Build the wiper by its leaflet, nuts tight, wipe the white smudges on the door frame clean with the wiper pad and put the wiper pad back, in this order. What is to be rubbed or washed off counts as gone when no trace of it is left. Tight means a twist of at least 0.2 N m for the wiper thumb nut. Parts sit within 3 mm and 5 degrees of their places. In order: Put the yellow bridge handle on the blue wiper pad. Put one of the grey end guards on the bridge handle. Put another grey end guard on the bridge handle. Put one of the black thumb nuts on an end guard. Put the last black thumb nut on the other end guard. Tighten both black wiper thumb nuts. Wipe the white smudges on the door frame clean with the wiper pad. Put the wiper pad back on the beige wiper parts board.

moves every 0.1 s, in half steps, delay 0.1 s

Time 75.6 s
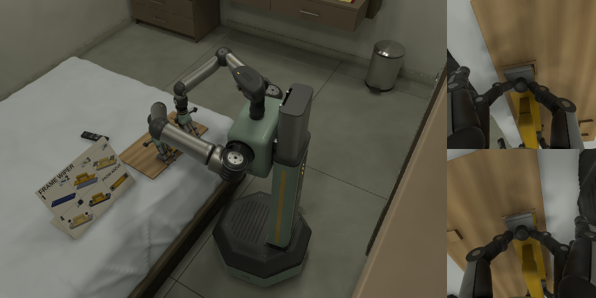C546 R432896671500600500583500444027t500477644i523591638m500521646r477591638e492793701 L403896631500600500423500564025t500521644i523411639m500479646r477410639e423796565

R501498498500388500500m500501500 L501498498500386500500t500499500i500487490m500502500
R498498499500394500500t500503499i500508494m500495499r500508494 L501498498500394500500t500495499i500493495m500510497r500493495
R500498500500428500500t500508497i500499501m500487496r500497502 L500500497498426499500t500490497i500503502m500518494r500502501
R501498498500464500500t500512496i500494505m500481494r500494505 L500500497498462499500t500489496i500505504m500518493r500507505e503504507
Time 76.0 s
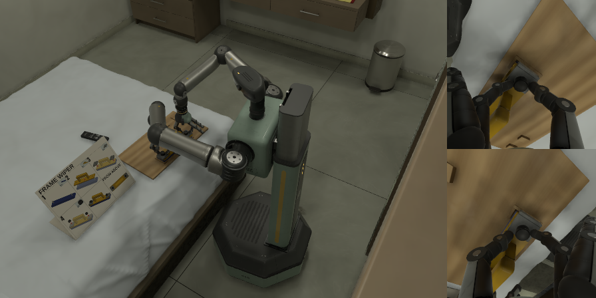C546 R432896671500600500598500519025t500478645i523601630m500521646r477601630e491790699 L403896631500600500401500490022t500520644i523402633m500481646r477400632e421801564

R501498498500486500500i500492506r500494505 L501498498500486500500t500489496i500506504r500506505
Rt500511497i500492506m500484495r500494505 Lt500490497i500504503m500515495r500507505
Ri500493505m500484494r500493505 Li500502502m500514495r500507504
Ri500493504 Lt500491497r500506504
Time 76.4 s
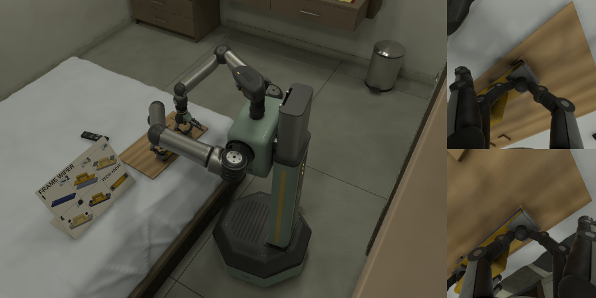C546 R432896671500600500596500529020t500480644i523593637m500518645r477594636e491789699 L403896631500600500402500479020t500519644i523411640m500481646r477408638e421800564

R501498498502508501500t500509497i500494504m500486495r500495503 L501498498500508500500t500492498m500513496r500507504
R501498498500546503500t500508498i500495503m500488496r500495503e500508503 L501500498500548500500t500493498i500501501m500512496r500507504
R501498498499588502500t500507498i500494503m500489496r500494503 L501502498502590501500i500502501
R503498500500610500500t500506498i500497502m500490497 L503500500502610501500m500511497r500504502
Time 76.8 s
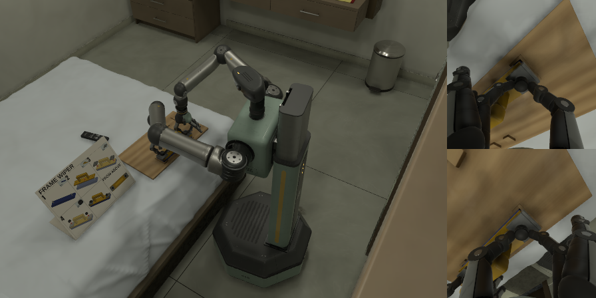C546 R432896671499600500600501505020t500480644i523586642m500518646r477587641e492791700 L402896631500600500400500504021t500519644i523410640m500481646r477416643e422798564

R504498498500612500500t500506498i500497502m500491497r500495502e500522507 L503500500500612500500t500494498i500501500m500510497r500504502e514470515
R504498498500612500500t500505498i500497501m500492497r500495502 L502500497500614500500i500497498
R504498498500612500500t500504499i500499500m500494498r500497501 L502500497500614500500t500496499i500496497m500507498r500502501
R503498500500612500500t500501500i500501499m500498500r500501500 L502502497500614500500t500498499i500498499m500502499r500499500
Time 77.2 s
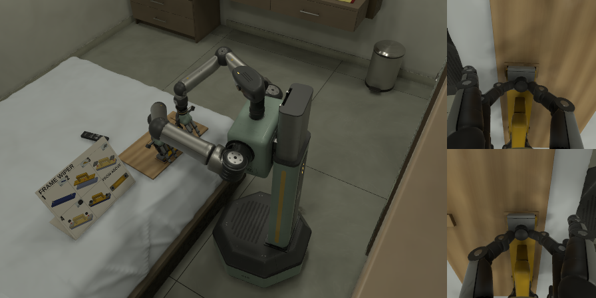C546 R432896671499600500570500429021t500480644i523581644m500518646r477580644e493796702 L403896631500600500437500578021t500520644i523416643m500481646r477420645e425791567

R503498500500606500500t500499500i500503499m500501500r500503499e501520506 L502500497502606501500t500499500i500499500m500499500r500498499
R503498500500572500500 L502500497502572501500t500501500e502498504
Rt500499500e495490494 Lm500499500e492520497
R501498498500468500500t500499500m500501500e492472487 L501500498500466500500t500501500i500501500m500499500
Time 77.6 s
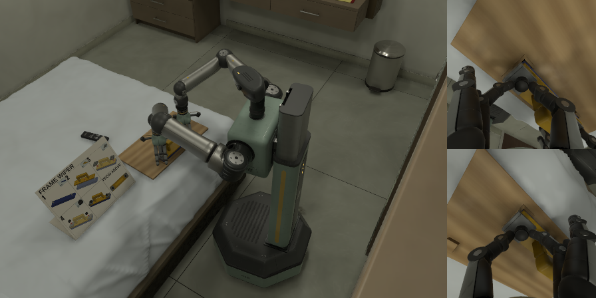C546 R432896671500600500514500401024t500478645i523584643m500520646r477583643e493798703 L403897631500600500496500600024t500522645i523416643m500480646r477419644e426790567

R500498497500416500500t500499500 L501498498500414500500t500502500i500497498m500498500r500496498
R500498497500392500500 L500498497500390500500i500498499
R498498499500388500500 L500498497500388500500i500499500m500499500
R498498499500386500500 L501498498500386500500i500500501
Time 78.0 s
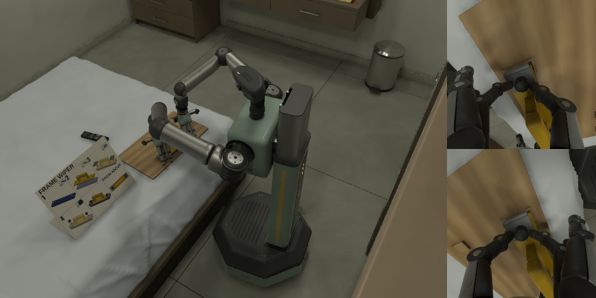C546 R432896671500600500568500427026t500477645i523584643m500521646r477583643e492792701 L403897631500600500439500579027t500523645i523413642m500478646r477416642e423796565

R498498499500386500500t500501500i500519486m500501500r500520486 L501498498500386500500t500499500i500486489m500500501r500482487
R500498497500388500500t500503499i500518487m500497499r500519487 L500498500500386500500t500500501i500483487m500499500e498524503
R501498498502394501500t500507498i500511492m500489497r500512492e495494494 L501498498500392500500t500496499i500486489m500505499r500487490e502510504
R500496500502428501500t500512496i500500499m500482494r500496502 L501498498500426500500t500499500i500491492m500501500r500494495
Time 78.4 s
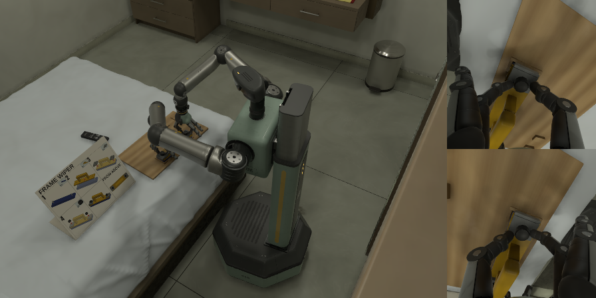C546 R432896671500600500600500503025t500478644i523599633m500521646r477599633e491789699 L403897631500600500400500505028t500523645i523404635m500478646r477401632e422801564

R501498498500472500500t500511496i500494505m500482493r500494505 Lt500499500
R501498498500532500500t500511496i500494505m500483494r500494505 L501500498500534500500t500495499i500501500m500507498r500501501
R501498498500584500500t500510497i500493505m500484495r500493504 L501498498500586500500t500489497i500506505m500515495r500505504
R501498498500610500500t500509497i500494504m500485495r500494504 L501498498500610500500t500487496m500518493r500506505
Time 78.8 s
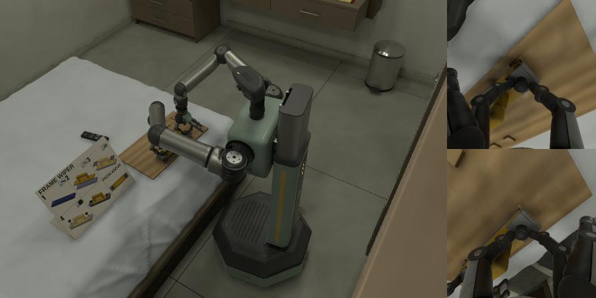C546 R432896671500600500600500496020t500480644i523593637m500519646r477592638e492791700 L403897631500600500401500513022t500520644i523400631m500481646r477400631e422799565

R503498500500614500500m500486495r500496503 L501498498500616500500t500489496i500506505m500516494r500506505
R503498500502614501500t500508498i500495503m500488496r500493504e501516506 L502498497500616500500t500490497i500506505m500515495r500506505
R506498499502612501500t500506498m500491497r500495503 L502498497502614501500t500493498i500504503m500510497r500504503
R504498498500612500500t500502499i500499500m500497499r500499500 L502498497502612501500t500498499i500500499m500504499r500500499
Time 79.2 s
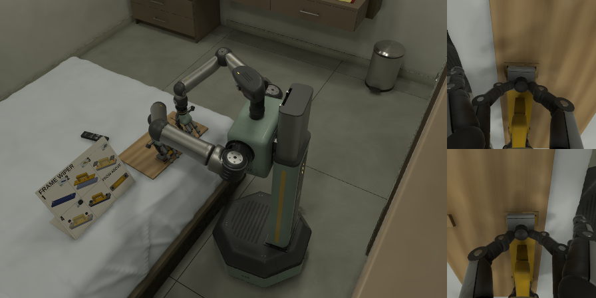C546 R432896671499600500570500429021t500480644i523588640m500518646r477586642e493796702 L403897631500600499437500578021t500519644i523406636m500481646r477405636e424793566

R504498501500606500500t500500499i500503498m500500499r500505497e503520507 L502498497500606500500t500500499i500497497m500499500r500496497
R503498500500574500500t500499500m500501500 L500498497500574500500t500501500i500496497
Lm500499500r500497498e499506502
R501498498500468500500t500499500m500500499 L502498497500468500500m500499500
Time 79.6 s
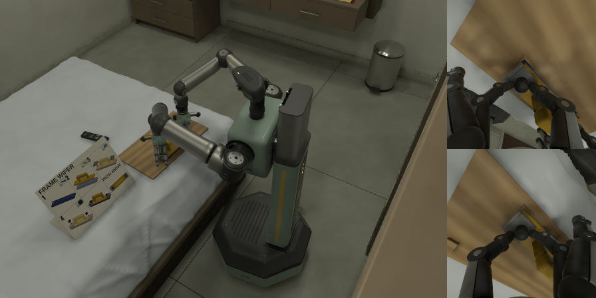C546 R432896671500600500514500401024t500478644i523589639m500521646r477588640e493799703 L402897631499600500496500600024t500522645i523404635m500480646r477402633e426790567

R500498497500414500500t500499500m500501500 L502498497500414500500t500501500m500499500
R500498497500390500500e492474487 L501498498500390500500
R500498497500388500500i500502499r500502499 L500498500500386500500
R498496499500388500500t500499500i500507495r500507495 L501500498500386500500i500499500e492532497
